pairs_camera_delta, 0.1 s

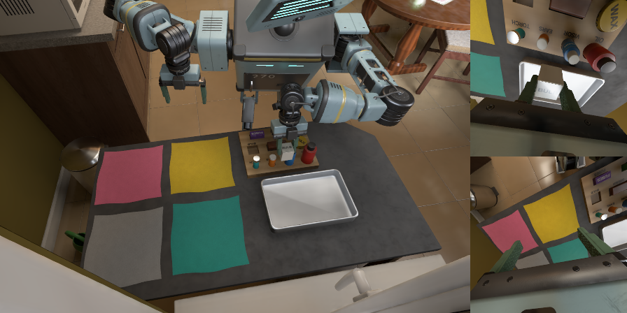R -162 -189 892, 1 58 81, 100 2 -3, 110. L 180 -23 950, 5 76 65, 99 -13 8, 42. Base. Camera 925, -1 -58 -81

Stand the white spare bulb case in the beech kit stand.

R: position x=+0 y=+0 z=+0 rotation rx=-0.1 ry=+0.0 rz=+0.0 | L: position x=-31 y=-23 z=+19 rotation rx=+0.3 ry=-0.2 rz=+0.2 grip=-2 | base forward=+0 left=+0 turn_left=+0.0
